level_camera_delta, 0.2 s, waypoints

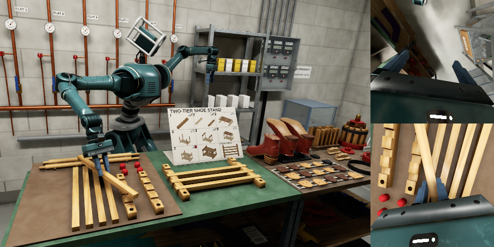R -290 495 916, 31 91 -29, -68 0 -73, 21. L 191 216 1815, 0 100 0, 33 0 94, 110. Base. Camera 578, 2 28 96, 100 -7 0

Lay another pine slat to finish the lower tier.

R549500526501485500479 L500500500 B500500500
